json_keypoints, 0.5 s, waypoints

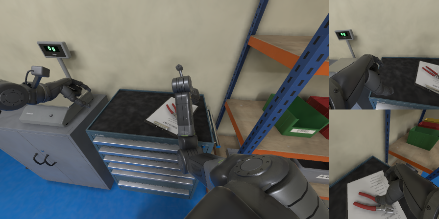R 461 -517 121, 56 -14 -82, -37 -92 -10, 46, tips 15 5 124, 15 89 125, 6 44 74, -10 41 66, -22 39 59. L 591 -67 245, -1 -62 -79, -91 33 -25, 50, tips 15 -2 125, 15 -91 125, 6 -43 74, -10 -41 67, -21 -39 60. Camera 62 -54 524, 62 -48 -63, -61 -79 0
{"right": {"points": [393.3, -500.9, 219.1, 472.9, -486.8, 124.5, 448.3, -547.6, 117.7], "thumb": [15.1, 5.2, 124.2], "index": [15.2, 88.5, 125.1], "middle": [6.0, 43.7, 73.9], "ring": [-10.0, 40.7, 65.7], "little": [-21.6, 39.1, 59.2]}, "left": {"points": [592.3, 6.9, 339.0, 559.6, -55.8, 235.9, 623.4, -78.9, 253.6], "thumb": [15.1, -1.9, 124.6], "index": [15.5, -90.8, 125.4], "middle": [6.1, -43.3, 74.0], "ring": [-9.8, -40.7, 66.5], "little": [-20.9, -38.9, 59.7]}}

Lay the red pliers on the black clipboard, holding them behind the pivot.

{"done": true}
